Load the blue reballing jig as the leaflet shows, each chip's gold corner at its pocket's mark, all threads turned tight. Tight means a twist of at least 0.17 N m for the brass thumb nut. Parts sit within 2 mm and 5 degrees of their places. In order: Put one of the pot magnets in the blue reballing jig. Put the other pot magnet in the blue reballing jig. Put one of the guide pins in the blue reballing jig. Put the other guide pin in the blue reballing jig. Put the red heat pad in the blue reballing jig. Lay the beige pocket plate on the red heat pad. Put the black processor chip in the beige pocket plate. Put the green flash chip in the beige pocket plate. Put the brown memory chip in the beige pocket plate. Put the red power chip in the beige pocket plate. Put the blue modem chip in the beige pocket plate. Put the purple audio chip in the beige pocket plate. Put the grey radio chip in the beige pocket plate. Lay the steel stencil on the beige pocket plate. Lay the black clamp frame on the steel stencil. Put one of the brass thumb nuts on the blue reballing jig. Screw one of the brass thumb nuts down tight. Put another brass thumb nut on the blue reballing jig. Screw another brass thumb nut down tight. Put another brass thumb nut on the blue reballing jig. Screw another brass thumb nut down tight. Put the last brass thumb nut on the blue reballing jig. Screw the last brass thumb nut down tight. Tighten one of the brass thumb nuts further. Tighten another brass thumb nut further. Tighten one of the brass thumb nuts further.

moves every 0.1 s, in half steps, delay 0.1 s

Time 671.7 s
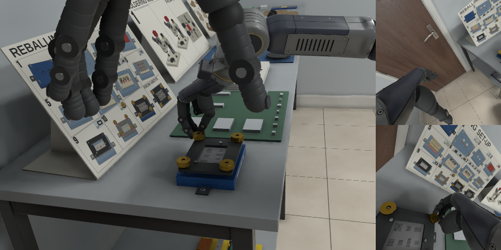C525 R493588430499600501418499557000t506549618i525557624m506553625r491541558l479540553e593551413 L491525313500600500596500472096t515512623i521394624m504394625r487393622l472396602e525495372

Rt508481506i500509501m501512500r499499506l500499506
Rt509475507i501512501m504514500
Rt509472507i500512501r500500504
Rt512474504i500506500m501506500r500500502l500500502
Rt509488501i499501500m501502500r500500502
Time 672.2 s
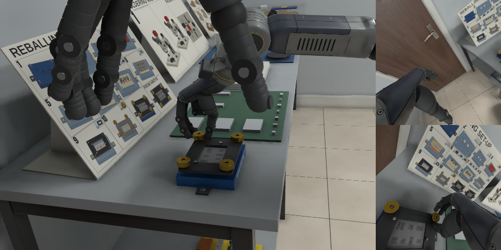C525 R493588428500600500417499556033t514522625i524570625m505568625r490540564l479539559e593551413 L492525312500600500596500472096t515512623i521394624m504394625r487393622l472396602e525495372

Rt503498500
Rt499506500r500501501
Rt497508499r500501501
R503500500500474500500t497507499
R501500499500440500500t498505499
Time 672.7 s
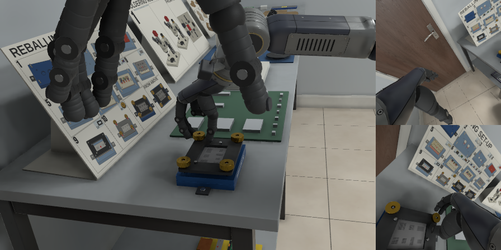C525 R493588428500600500413500550030t515524624i523569625m506569625r490540566l478539560e594551413 L491525312500600500596500472096t515512623i521394624m504394625r487393622l472396602e525495372

R500500497500420500500t499502500
R500500497500414500500
R500500497500412500500
R501500499499414501500t500499501
R500498500499440501500
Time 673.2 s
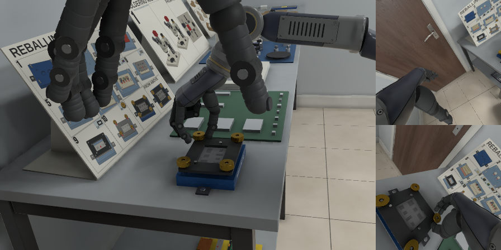C525 R493588427500600501403500474028t515526624i523569625m506569625r490540566l478539560e589550414 L491525312500600500596500472096t515512623i521394624m504394625r487393622l472396602e525495372

R500498500499474501500t500498501
Rt500499500
hold
hold
hold
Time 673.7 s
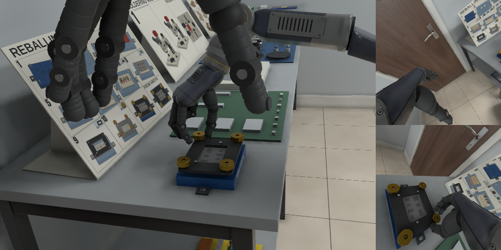C525 R493588428499600500407499463030t515524625i523569625m506569625r490540566l478539560e587550415 L491525312500600500596500472096t515512623i521394624m504394625r487393622l472396602e525495372

Rt500506500i500495500m500496500
R501500499
Rt500503500i500495500m500495500
R501500499500502500500t500500499i501500500m500495500
R501500499500504500500i500501500m500496500
R501500499500508500500m500495500
